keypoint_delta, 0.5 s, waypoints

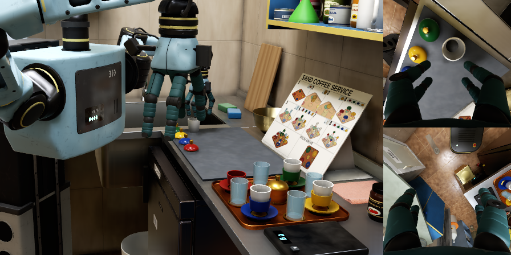R -19 191 732, 0 100 0, 37 0 93, 112, tips 19 -66 131, 19 66 131, -19 66 131, -19 -66 131. L 43 427 1778, 0 100 -1, 68 1 73, 59, tips 18 38 131, 19 -38 131, -19 -38 131, -19 38 131. Base. Camera 526, 1 27 96, 100 -3 0

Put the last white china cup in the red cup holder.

R500500500t500500500i500500500m500500500r500500500 L482520535502500507496501500t500500501i500500500m500500500r500500500 B500500500
